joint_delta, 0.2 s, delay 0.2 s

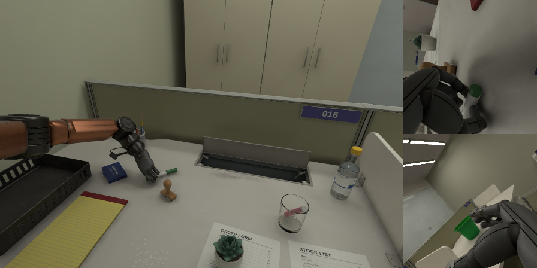R joints 27 60 9 120 -56 -83 68, 504 -78 256, 34 93 14, 93 -36 11, 81, tips 13 -10 103, 18 89 104, 3 90 105, -11 90 102. L joints 109 92 88 51 -55 75 -140, 198 652 -1, 38 19 -91, -47 88 -1, 4, tips 14 -27 89, 15 -49 90, 6 -37 60, -8 -34 53. Torso joints 68. Camera 370 15 523, 0 88 -47, 100 0 1

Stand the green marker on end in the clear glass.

L529469502561512497539496t501496499i501505500m500500496r500500498
